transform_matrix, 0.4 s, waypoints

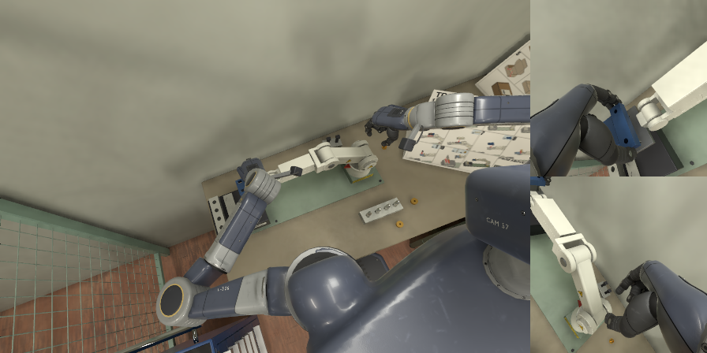R 403 -129 363, 0 0 -100, 91 42 0, 21, tips 15 22 124, 15 72 126, 7 43 74, -10 40 66, -22 39 60. L 445 250 290, 0 10 -99, -100 1 0, 72, tips 15 -6 125, 24 -94 127, 6 -93 125, -10 -43 56, -22 -42 50. Base. Camera 98 245 1065, 41 -3 -91, -34 -93 -13
right matrix: -0.424 0.906 0.003 0.403 0.906 0.424 -0.002 -0.129 -0.003 0.002 -1.000 0.363; gripper: 0.021; thumb: 0.015 0.022 0.124; index: 0.015 0.072 0.126; middle: 0.007 0.043 0.074; ring: -0.010 0.040 0.066; little: -0.022 0.039 0.060
left matrix: -0.010 -1.000 -0.002 0.445 -0.994 0.010 0.104 0.250 -0.104 0.003 -0.995 0.290; gripper: 0.072; thumb: 0.015 -0.006 0.125; index: 0.024 -0.094 0.127; middle: 0.006 -0.093 0.125; ring: -0.010 -0.043 0.056; little: -0.022 -0.042 0.050
base: 0.000 0.000 0.000

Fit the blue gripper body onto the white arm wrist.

right middle: 0.006 0.044 0.073; little: -0.021 0.039 0.060
left matrix: -0.010 -1.000 -0.002 0.446 -0.994 0.009 0.105 0.250 -0.105 0.003 -0.994 0.281; gripper: 0.058; thumb: 0.016 -0.039 0.120; index: 0.022 -0.083 0.128; middle: 0.006 -0.070 0.122
